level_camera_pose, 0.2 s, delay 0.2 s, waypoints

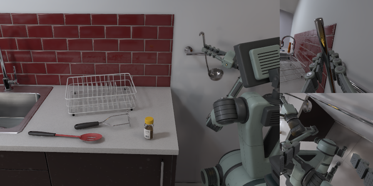R 803 407 1363, -54 84 6, 81 50 30, 116. L 355 467 1434, -82 -26 50, 57 -37 73, 15. Camera 765, 0 45 89, 100 0 0
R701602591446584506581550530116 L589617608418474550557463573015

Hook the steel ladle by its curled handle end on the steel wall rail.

L614624610455454577589480540000
